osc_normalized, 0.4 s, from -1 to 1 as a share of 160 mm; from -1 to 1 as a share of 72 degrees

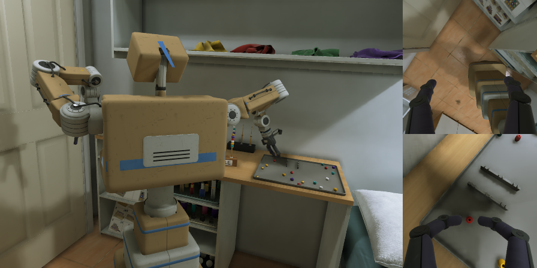R 218 -728 33, -9 -47 -88, -98 19 0, 26, tips 0 -22 130, 0 21 131. L 409 216 137, 0 0 -100, 0 -100 0, 126, tips 0 75 146, 0 -74 147. Base. Camera -936 276 521, 88 -41 -25, -41 -91 5

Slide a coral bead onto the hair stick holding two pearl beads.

[0.004, 0.000, -0.056, 0.000, 0.000, 0.000, 0.58, 0.000, 0.000, 0.000, 0.000, 0.000, 0.000, 0.000, 0.000, 0.000, 0.000, 0.000, 0.000, -1.00, 0.000, 0.000, 0.000, 0.000, 0.000, 0.000, 0.000, 0.000, 0.000]
